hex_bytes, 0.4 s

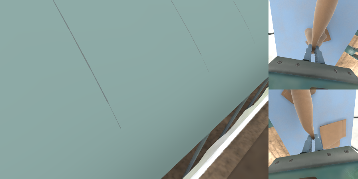R 104 762 1155, 13 99 -8, 62 -14 -77, 11. L 283 761 1300, 9 99 -11, -63 14 77, 12. Base. Camera 1065, 1 66 75, 100 -2 0

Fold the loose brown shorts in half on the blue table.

7F1800802800800800EC480B8017FC800800800ECD80081B800
